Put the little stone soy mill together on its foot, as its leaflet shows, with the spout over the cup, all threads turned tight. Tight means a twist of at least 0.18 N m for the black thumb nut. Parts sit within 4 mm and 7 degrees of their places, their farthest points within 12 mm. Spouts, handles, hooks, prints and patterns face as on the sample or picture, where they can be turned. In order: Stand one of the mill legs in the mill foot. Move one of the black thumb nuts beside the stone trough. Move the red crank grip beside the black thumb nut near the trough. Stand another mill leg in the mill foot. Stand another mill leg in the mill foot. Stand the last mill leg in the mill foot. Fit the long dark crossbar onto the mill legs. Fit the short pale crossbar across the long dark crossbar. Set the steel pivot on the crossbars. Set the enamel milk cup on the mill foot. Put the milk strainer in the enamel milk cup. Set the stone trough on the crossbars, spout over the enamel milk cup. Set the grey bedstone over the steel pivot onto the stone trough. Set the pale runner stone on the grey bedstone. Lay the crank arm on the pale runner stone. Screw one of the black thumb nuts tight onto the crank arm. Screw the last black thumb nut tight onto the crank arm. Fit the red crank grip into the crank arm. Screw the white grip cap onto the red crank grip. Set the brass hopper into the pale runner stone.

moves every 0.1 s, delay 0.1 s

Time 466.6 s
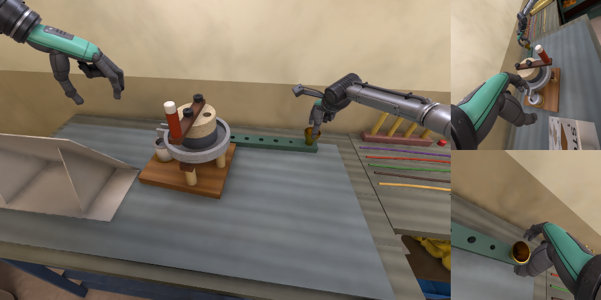C543 R579608392500600499531501595068t515505625i523588626m507589626r490540566l479539559e586541287 L432553350500600501407500463060t515491624i524416625m506416625r490460566l479461559e382527268 E508538

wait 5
R500499500
hold
hold
hold
R500505500500501500500
R500510500t500502500i500499500m500497500
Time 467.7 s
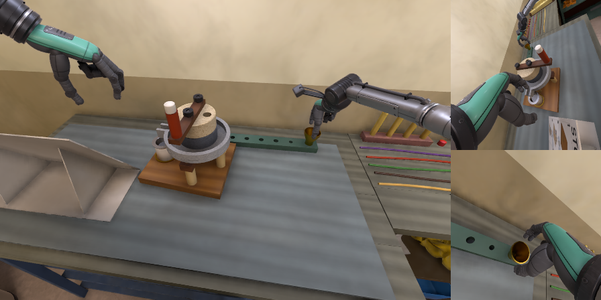C543 R579608392500600500531500595068t515505625i523588626m507589626r490540566l479539559e586541287 L432553350500600501407500463060t515491624i524416625m506416625r490460566l479461559e382527268 E508538

R500512499t500504500i500497500m500495500
R501509500501500501500
R501506500t500504500i500497500m500495500
R501502500500500500500t500504500i500497500m500495500
Rt500504500i500497500m500495500
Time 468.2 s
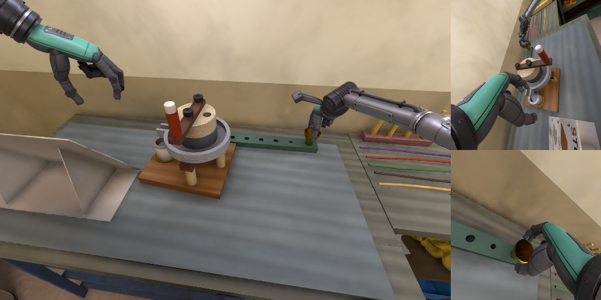C543 R579613393499600500532500595059t515510625i523585626m506583626r490540566l479539559e585544287 L432553350500600501407500463060t515491624i524416625m506416625r490460566l479461559e382527268 E508538

Rt500504500i500496500m500494500
Rt500504500i500496500m500494500
Rt500499500i500496500m500499500
Ri500495500
Ri500495500
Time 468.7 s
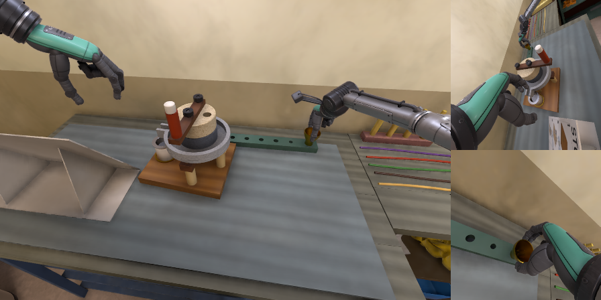C543 R579612393500600500532500595052t515512625i523579626m506578626r490540566l479539559e585544287 L432553350500600501407500463060t515491624i524416625m506416625r490460566l479461559e382527268 E508538

Ri500494500
Rt500503499i500499499m500498499
R500499499t501508499i500498499m500496499r500500499l500500499
Rt501513499i500496499m500494499r500500497l500500497
Ri500494499m500494499
